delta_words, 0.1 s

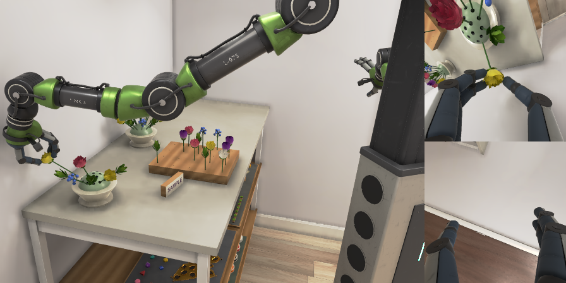R 633 309 1455, -5 22 97, -39 -90 18, 126, tips 0 -75 146, 12 74 147, -12 74 147. L -471 460 942, 12 84 52, -72 44 -54, 26, tips 0 21 145, 12 -22 146, -12 -22 146. Base. Camera 1471, 1 39 92, 100 -3 0

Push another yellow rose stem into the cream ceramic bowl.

R right 0 tipaway 0i500500500m500500500 L right 2 down 1 close 15t500494498i500505499m500505498 B500500500
